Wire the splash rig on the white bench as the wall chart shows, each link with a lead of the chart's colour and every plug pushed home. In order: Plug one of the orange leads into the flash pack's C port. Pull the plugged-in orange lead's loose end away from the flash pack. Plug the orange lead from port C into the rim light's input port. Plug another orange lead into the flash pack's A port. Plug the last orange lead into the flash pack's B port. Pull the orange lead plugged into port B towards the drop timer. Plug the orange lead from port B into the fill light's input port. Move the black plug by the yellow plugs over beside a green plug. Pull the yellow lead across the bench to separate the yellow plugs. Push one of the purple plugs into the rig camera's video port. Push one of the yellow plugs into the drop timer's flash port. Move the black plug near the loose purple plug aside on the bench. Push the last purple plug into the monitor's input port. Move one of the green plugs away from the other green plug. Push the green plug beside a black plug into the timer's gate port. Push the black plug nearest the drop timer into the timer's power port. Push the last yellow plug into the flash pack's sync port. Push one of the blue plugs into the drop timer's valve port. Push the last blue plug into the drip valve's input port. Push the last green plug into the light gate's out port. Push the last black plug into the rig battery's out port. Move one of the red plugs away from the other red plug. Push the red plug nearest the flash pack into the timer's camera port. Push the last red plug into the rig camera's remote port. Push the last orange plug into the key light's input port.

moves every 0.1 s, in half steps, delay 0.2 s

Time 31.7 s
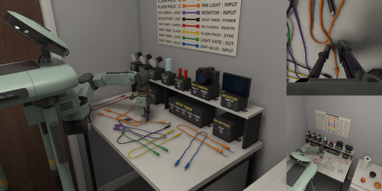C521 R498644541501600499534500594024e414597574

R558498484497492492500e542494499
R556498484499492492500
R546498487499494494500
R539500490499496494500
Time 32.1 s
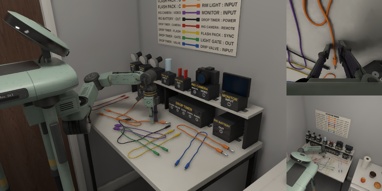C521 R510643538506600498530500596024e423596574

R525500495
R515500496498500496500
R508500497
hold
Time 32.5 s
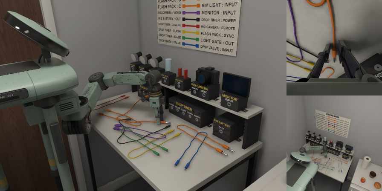C521 R517643536509600497527500596024e430596574

hold
hold
R506502499500498500500
R510506497
R506502499
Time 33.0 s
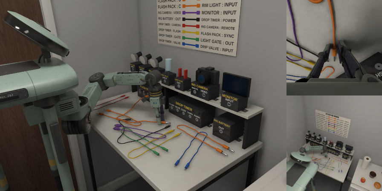C521 R518643535510599497527500596024e430597574

R502498500500500500476
hold
R500500498
R500502498
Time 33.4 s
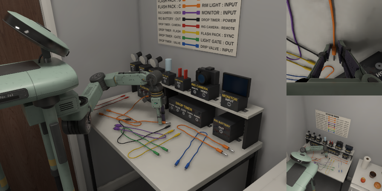C521 R519643535510599497526500596020e432597573

R500502500
hold
hold
R494488503
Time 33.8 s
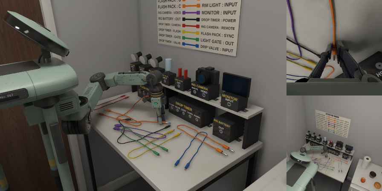C521 R519643535510599497526500596013e432597573

R485470504
R477446508e476470495
R469428511500498500500
R460412514500492500500
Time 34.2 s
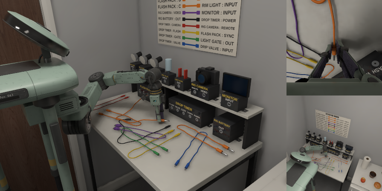C521 R517639536510599497526500596013e430596573

R454402515500484502500e461450486
R454396517500476502500e460442482
R454394517500470502500e460442478
R454398517500466502500e463444474
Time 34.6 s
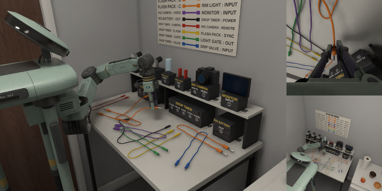C521 R508619539511599498518500598013e422587571

R452396519500464502500e463446472
R453398521500466500500e465448470
R453400529500466500500e465450468
R453408543500466502500e469456468
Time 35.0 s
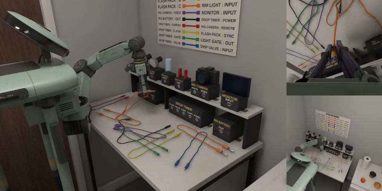C521 R498596543511599501493500600013e413575566

R457422562500464502500e482476482
R467458583500464500500e484498496
R479500598500466500500e484508502
R493534604502466502500e485516506
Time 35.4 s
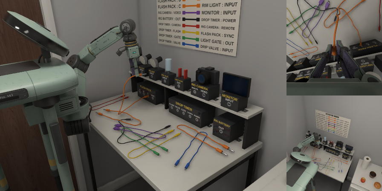C521 R488577554510599503467501595013e407566560

R505554599502468500500e493524513
R514564598502476500500e502530518
R518562594502484500500e512532519
R530548578e524524517
